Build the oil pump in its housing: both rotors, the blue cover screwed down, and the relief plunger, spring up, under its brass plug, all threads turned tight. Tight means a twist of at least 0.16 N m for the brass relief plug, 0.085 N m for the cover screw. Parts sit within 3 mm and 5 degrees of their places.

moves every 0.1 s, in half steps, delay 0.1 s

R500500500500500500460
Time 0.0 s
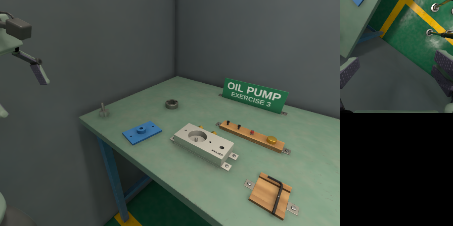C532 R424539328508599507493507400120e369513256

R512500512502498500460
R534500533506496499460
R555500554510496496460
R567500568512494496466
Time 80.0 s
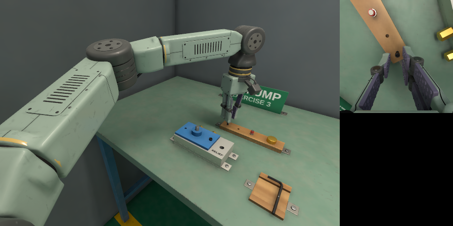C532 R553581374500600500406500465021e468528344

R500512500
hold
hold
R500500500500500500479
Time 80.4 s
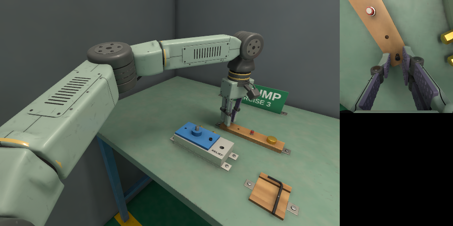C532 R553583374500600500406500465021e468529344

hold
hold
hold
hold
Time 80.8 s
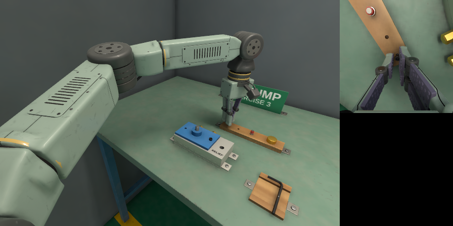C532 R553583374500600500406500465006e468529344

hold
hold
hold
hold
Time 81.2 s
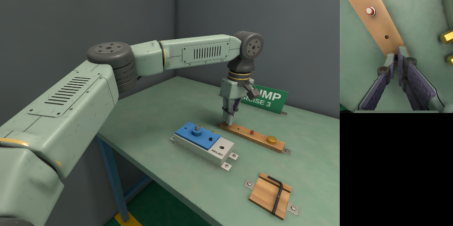C532 R553583374500600500406500465004e468529344

hold
R500474500500490500500
R498444500500480500500
R485426494500472500500
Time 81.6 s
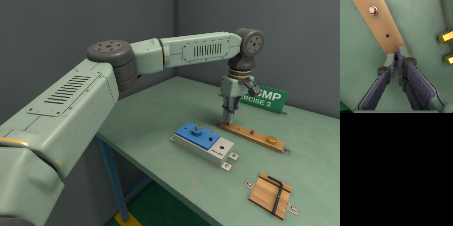C532 R553578374500600500409500458004e468526343

R468428489500466500500
R446444480500464500500
R429464475498464500500
R418482470498464500500
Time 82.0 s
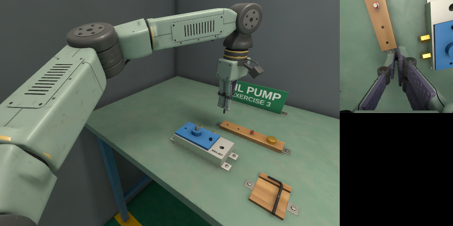C532 R542565370500600501423501436004e457518342

R414494469498464500500
R414498469498464500500
R414500469498464500500
R423504472498466500500
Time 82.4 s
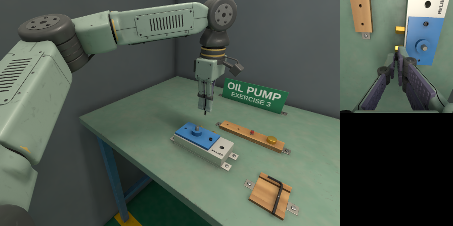C532 R524564363501600501443501418004e437515340

R433506476498470500500
R455512483498478502500
R472516490498486500500
R487516496498492500500
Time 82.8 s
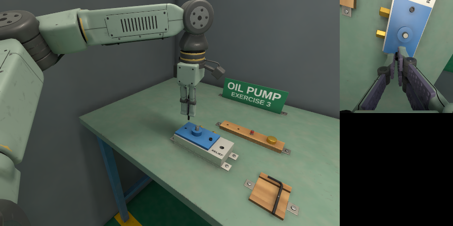C532 R513567359500600500458500409004e426515336

R494512499500494500500
R500506500
hold
hold
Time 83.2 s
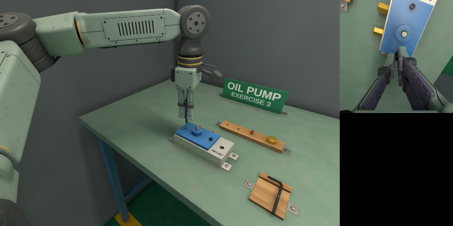C532 R513568359500600500460500408004e425515336

hold
R498514500
R496528499
R496530499
R500522500
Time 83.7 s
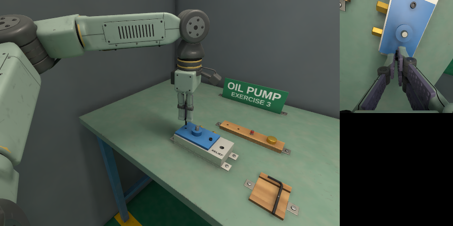C532 R512572359500600500460500408004e424517337

R500520500
R502520500
R502516502
R502510500
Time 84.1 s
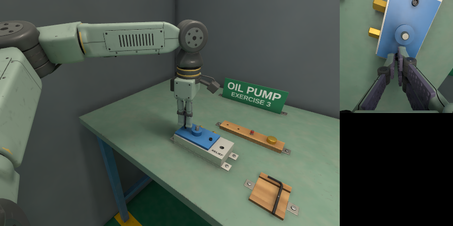C532 R512576359500600500460500408004e425519337

R500504500
hold
hold
R500502500500514500500
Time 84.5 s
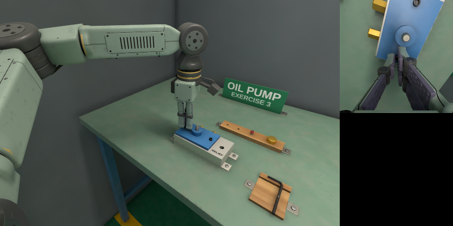C532 R512577359500600500459500409004e425519337

R500502500500532500500
R500502500500562500500
R502502500500588500500
R502502500500600500500
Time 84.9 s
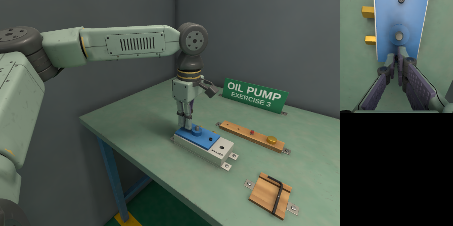C532 R513577359500600500426500432004e425522338

R502502500500604500500
R500502500500602500500
R500502500500602500500
R500502500500604500500
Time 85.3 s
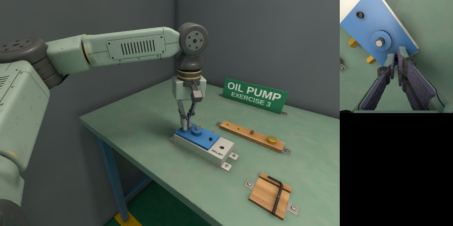C532 R513577358500600500401500512004e425527340

R500502500500602500500
R500502500500602500500
R500502500500602500500
R500502500500596500500
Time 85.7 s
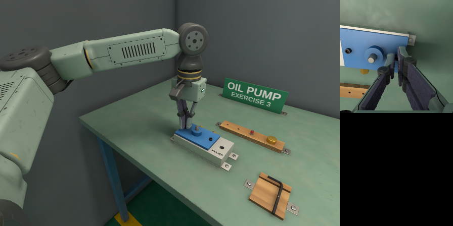C532 R513577358500600500428500570004e425531341

R500502500500582500510
R500502500500548500507
R500502500500518500500
hold
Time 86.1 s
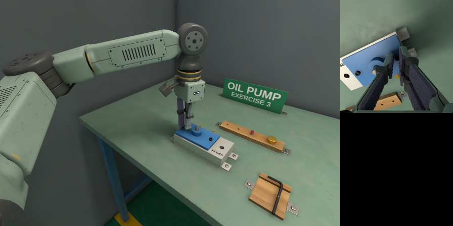C532 R513577358500600500460500592013e425533341

hold
hold
R500486500500488500500
R500476500500470500500
R500482500500438500500
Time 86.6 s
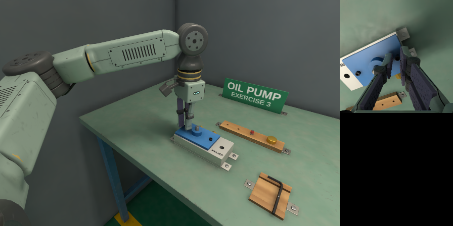C532 R513575358500600500454500589013e426531341

R500494500500408500500
R500500500500394500500
R500500500500392500500
R498500500500390500500
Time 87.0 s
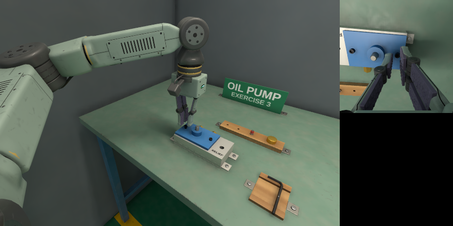C532 R513574358500600500409500541013e425526340

R500500500500394500500
R500500500500392500500
R500500500500394500500
R500500500500392500500
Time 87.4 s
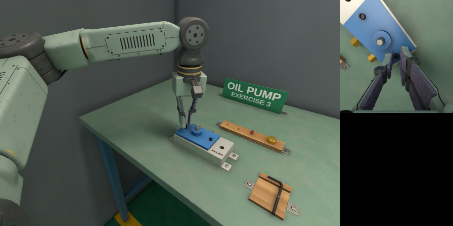C532 R512574358500600500407500462013e425521338

R500500500500394500500
R500500500500392500500
R500500502500390500500
R498500500500390500500e499490496
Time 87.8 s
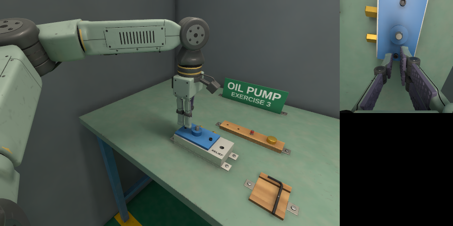C532 R512574358500600500462500408013e425515336

R498500500500390500500e498502500
R500500500500394500500
R500500502502394500500e498502500
R500500500502390500500e498508502
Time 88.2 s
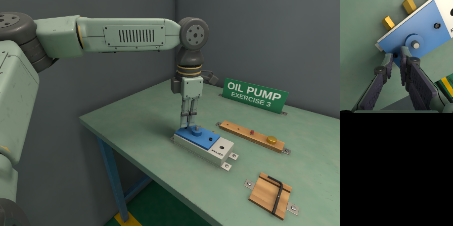C532 R512574358500600500541500409013e425514336

R500502500500394500500
R500498500500392500500e500500500
R500498500500390500500
R500502500500392500500e499512504
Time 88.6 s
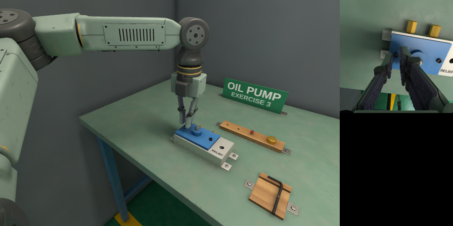C532 R512574358500600500594500466013e425514336

R498500500500390500500e498508502
R500500500500390500500e498498498
R500500500500396500500e500500500
R500500500500410500500e500504502
